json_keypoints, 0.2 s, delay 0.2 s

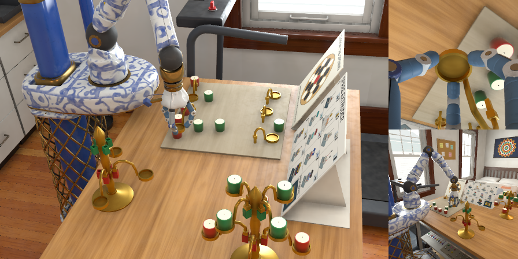R 383 -204 119, 0 0 -100, -2 100 0, 40, tips 0 -28 146, 24 14 146, -25 15 146. Base. Camera 833 -1457 1050, -24 78 -58, 97 25 -6
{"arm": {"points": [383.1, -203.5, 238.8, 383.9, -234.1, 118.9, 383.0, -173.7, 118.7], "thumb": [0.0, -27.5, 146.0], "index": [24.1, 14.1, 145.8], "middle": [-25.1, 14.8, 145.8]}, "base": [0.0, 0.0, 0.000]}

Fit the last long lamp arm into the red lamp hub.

{"arm": {"points": [273.2, -255.9, 258.8, 266.8, -278.0, 138.9, 278.1, -233.7, 138.8], "thumb": [0.0, -9.5, 139.0], "index": [2.7, 1.6, 134.9], "middle": [-3.5, 1.0, 135.0]}, "base": [-0.1, 0.0, 0.000]}
